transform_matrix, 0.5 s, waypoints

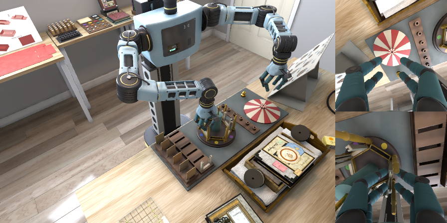R 443 -90 101, 1 3 -100, -15 -99 -3, 13, tips 19 -15 131, 19 15 131, -19 14 132, -19 -15 131. L 495 270 188, 0 0 -100, -40 -92 0, 36, tips 19 26 131, 19 -26 131, -19 -26 131, -19 26 131. Base. Camera 932 -556 870, -62 34 -71, 54 84 -7
right matrix: 0.988 -0.152 0.006 0.443 -0.152 -0.988 0.027 -0.090 0.002 -0.028 -1.000 0.101; gripper: 0.013; thumb: 0.019 -0.015 0.131; index: 0.019 0.015 0.131; middle: -0.019 0.014 0.132; ring: -0.019 -0.015 0.131
left matrix: 0.918 -0.396 0.001 0.495 -0.396 -0.918 0.000 0.270 0.001 0.000 -1.000 0.188; gripper: 0.036; thumb: 0.019 0.026 0.131; index: 0.019 -0.026 0.131; middle: -0.019 -0.026 0.131; ring: -0.019 0.026 0.131
base: 0.000 0.000 0.000

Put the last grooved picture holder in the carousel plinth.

right matrix: 0.979 -0.204 0.004 0.449 -0.204 -0.979 0.029 -0.095 -0.002 -0.029 -1.000 0.169; gripper: 0.012; thumb: 0.019 -0.014 0.131; middle: -0.019 0.014 0.131
left matrix: 0.918 -0.396 0.001 0.495 -0.396 -0.918 0.000 0.270 0.002 0.000 -1.000 0.188; middle: -0.019 -0.027 0.131
